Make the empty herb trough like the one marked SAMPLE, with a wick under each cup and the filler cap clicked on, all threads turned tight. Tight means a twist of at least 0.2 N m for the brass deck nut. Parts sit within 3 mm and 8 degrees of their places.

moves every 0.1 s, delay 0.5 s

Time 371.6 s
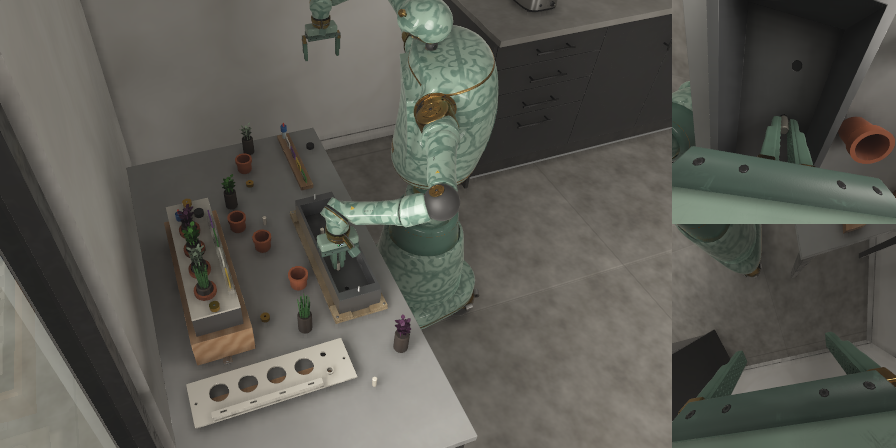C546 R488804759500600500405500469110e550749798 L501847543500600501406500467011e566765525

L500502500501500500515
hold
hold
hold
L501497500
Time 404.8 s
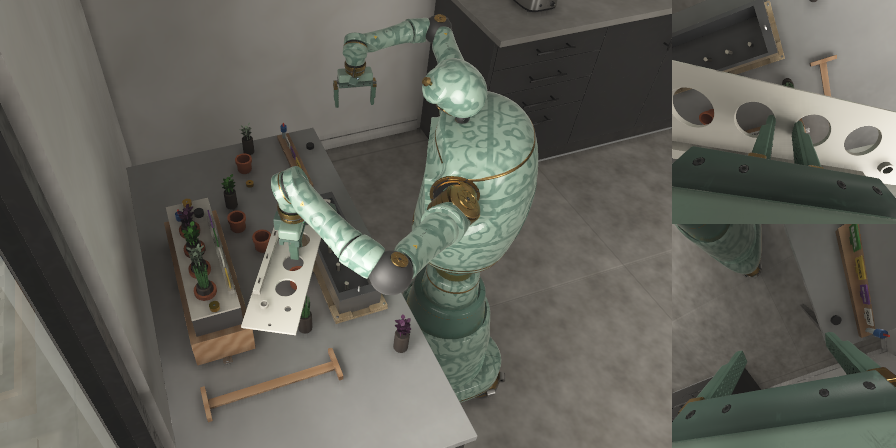C546 R516804684500600500401500486110e584749711 L477781500500600500477500403024e529745452

L513506522501527500500
L513506521500527500500
L513507521500528500500
L513508522500528500500
L513509522501528500500
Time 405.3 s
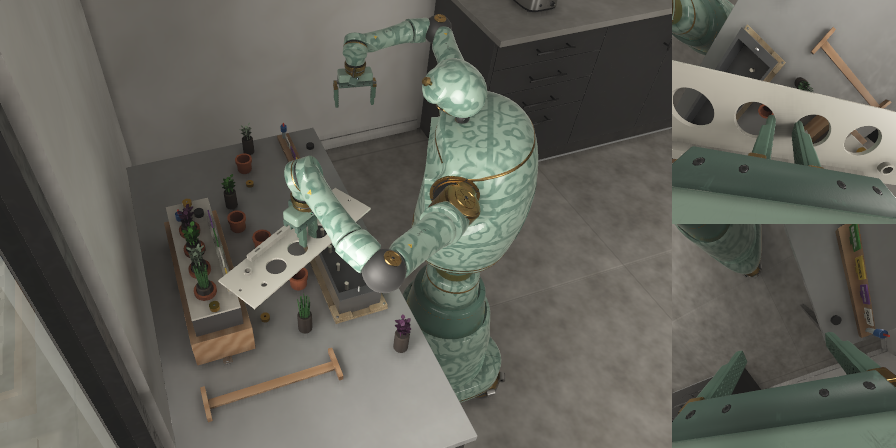C546 R516804684500600500401500486110e584749711 L484784511500600500430500428024e525746455

L514509521501528500500
L514510521500528500500
L514511521500527500500
L513513521501527500500
L514514521501528500500
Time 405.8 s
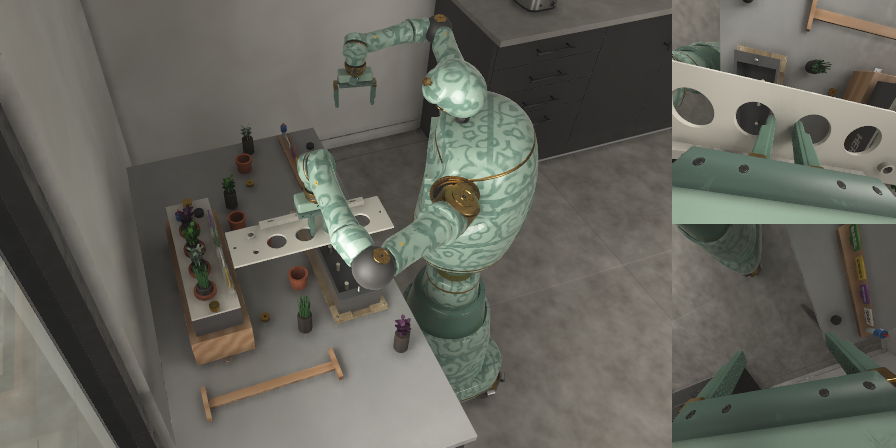C546 R516804684500600500401500486110e584749711 L490788523500600499403500475024e520748459

L514515520500528500500
L514517521500528499500
L514519521501527499500
L515522521501528500500
L515527521501528500500
